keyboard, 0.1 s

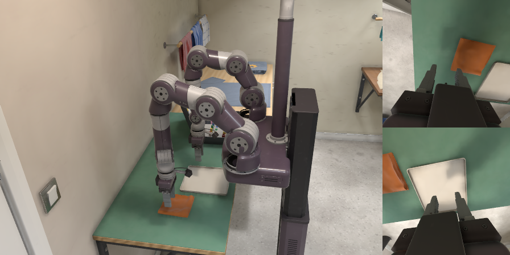R -11 909 1412, 1 100 0, 21 0 98, 43. L -141 919 1103, 0 100 1, 21 -1 98, 48. Base. Camera 1040, -3 47 88, 100 6 0

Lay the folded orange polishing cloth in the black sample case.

R> a12 f2 s19 L> a1 r6 s20
